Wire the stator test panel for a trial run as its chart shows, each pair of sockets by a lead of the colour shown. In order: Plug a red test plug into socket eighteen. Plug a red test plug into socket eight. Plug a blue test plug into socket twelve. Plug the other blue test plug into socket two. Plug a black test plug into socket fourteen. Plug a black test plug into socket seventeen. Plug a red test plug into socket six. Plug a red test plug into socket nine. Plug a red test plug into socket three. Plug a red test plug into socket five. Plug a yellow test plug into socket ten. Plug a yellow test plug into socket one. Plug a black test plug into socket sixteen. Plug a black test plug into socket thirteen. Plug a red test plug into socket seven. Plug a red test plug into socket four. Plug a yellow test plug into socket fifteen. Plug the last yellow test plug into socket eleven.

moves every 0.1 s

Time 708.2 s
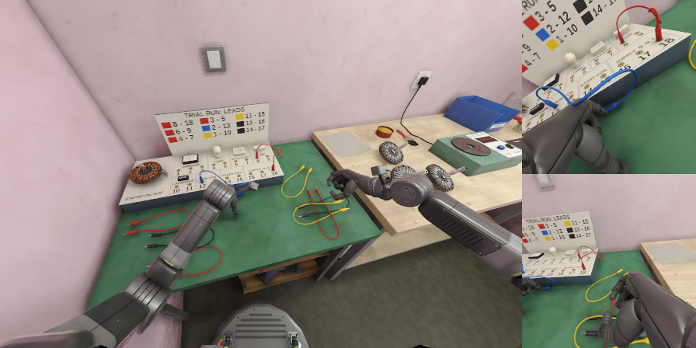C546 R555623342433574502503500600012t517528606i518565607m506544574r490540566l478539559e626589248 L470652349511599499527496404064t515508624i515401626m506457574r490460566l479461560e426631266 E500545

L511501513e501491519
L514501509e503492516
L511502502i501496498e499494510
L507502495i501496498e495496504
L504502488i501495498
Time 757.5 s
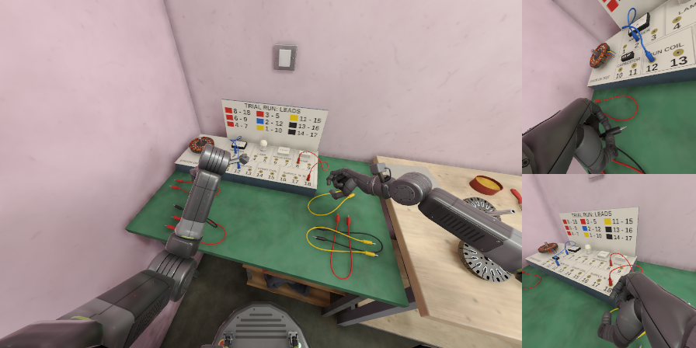C546 R555622343433574502504501600012t517528606i517566608m506544574r490540566l479539560e626586249 L449629350481597484546494412001t518466606i519444608m507455563r490457556l478458551e440625278 E500545

L514496494497529509500
L515496494499530509500
L515496494500530509500
L516497493500529509500
L515497493501529509500e482501496
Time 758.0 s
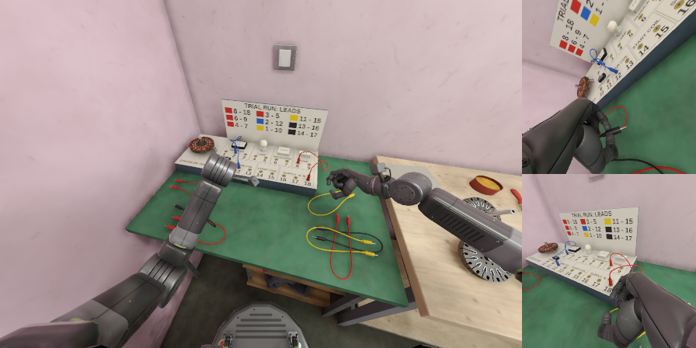C546 R555622343433574502504501600012t517528606i517566608m506544574r490540566l479539560e626586249 L456628348460592497499496400001t518466606i519444608m507455563r490457556l478458551e434626276 E500545

L515497493502529509500e479500496
L515497494503529509500e474498497
L515498494504529508500e475497496
L515498494505529507500
L515498493505529507500
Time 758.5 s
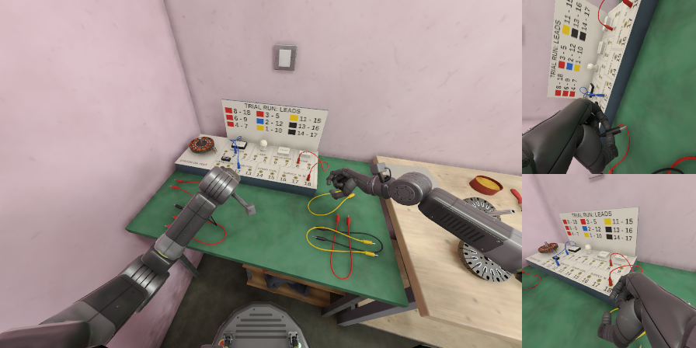C546 R555622343433574502504501600012t517528606i517566608m506544574r490540566l479539560e627586249 L464626346451584525451497413001t518466606i519444608m507455563r490457556l478458551e422626274 E500545

L515498493506529507500t500494497i501506496
L514498493507529506500t501493497i502507496
L515499493508530505500t501492496
L514499493508530504500t501491496i502508495
L515499493508530504500t501490495i501510494
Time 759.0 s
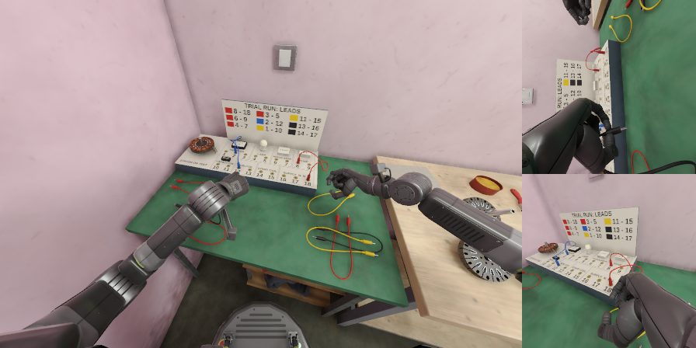C546 R555622343433574502504501600012t517528606i517566608m506544574r490540566l479539560e627586250 L472626344464574557415498448001t518465606i520444608m507455563r490457556l478458551e410623270 E500545

L514498494509529503500
L515498494509529502500
L514499494509529500500
L511499495508525500500
L505499498505514499500
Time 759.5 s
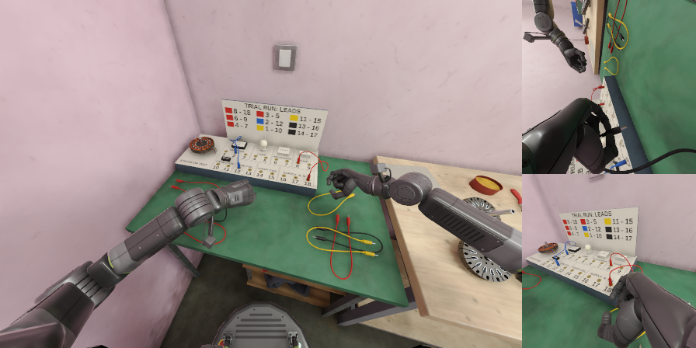C546 R555622343433574502504501600012t517528606i517566608m506544574r490540566l479539560e627586249 L481625342494563578400499493001t518465607i519444608m507455563r490457556l478458551e396617268 E500545

Lt501492496i501508495
Lt500495498i500505497m500500499r500499499
hold
Lm500499500
L499500499m500500501r500500501
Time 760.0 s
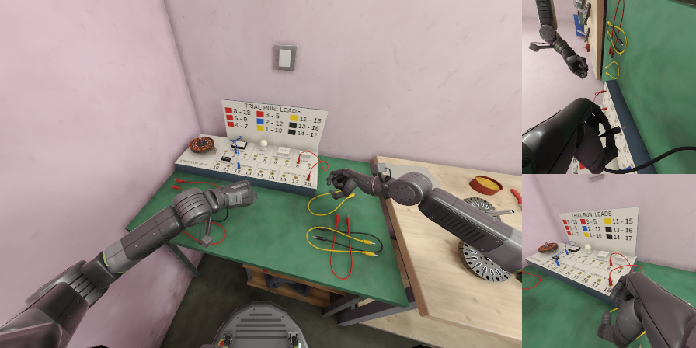C546 R555622343433574502504501600012t517528606i517566608m506544574r490540566l479539560e627586249 L482625342498561579400500498001t518465607i519444608m507455563r490457556l478458551e395616268 E500545

L502500498500503500500
L507500496502509500500
L509499496503511500500
L505499498502507500500
L502500499501503500500
